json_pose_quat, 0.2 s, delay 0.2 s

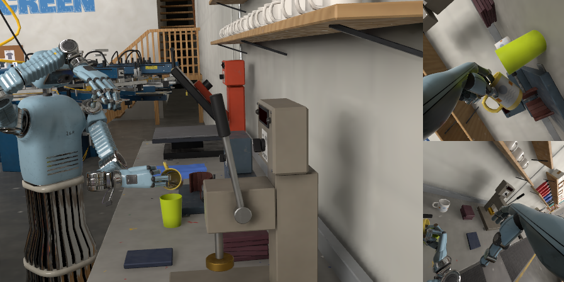R 539 -81 472, 0 0 -100, 100 0 0, 108, tips 16 23 126, 25 155 127, 7 155 127, -11 156 122, -28 156 103. L 571 125 169, -31 94 -12, -95 -31 -6, 0, tips 16 -85 124, 25 -100 127, 7 -102 127, -10 -65 58, -22 -63 51. Camera 1883 -1053 643, -65 73 -19, 75 66 -4
{"right": {"position": [0.539, -0.081, 0.472], "rotation": [0.000, -0.707, -0.707, 0.000], "gripper": 0.108, "thumb": [0.016, 0.023, 0.126], "index": [0.025, 0.155, 0.127], "middle": [0.007, 0.155, 0.127], "ring": [-0.011, 0.156, 0.122], "little": [-0.028, 0.156, 0.103]}, "left": {"position": [0.571, 0.125, 0.169], "rotation": [0.406, -0.618, 0.422, 0.524], "gripper": 0.000, "thumb": [0.016, -0.085, 0.124], "index": [0.025, -0.100, 0.127], "middle": [0.007, -0.102, 0.127], "ring": [-0.010, -0.065, 0.058], "little": [-0.022, -0.063, 0.051]}}

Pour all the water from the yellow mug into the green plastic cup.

{"right": {"position": [0.538, -0.081, 0.472]}, "left": {"position": [0.576, 0.124, 0.174], "rotation": [0.420, -0.548, 0.409, 0.596], "thumb": [0.018, -0.094, 0.120], "index": [0.024, -0.094, 0.125], "middle": [0.007, -0.093, 0.122], "little": [-0.021, -0.062, 0.051]}}
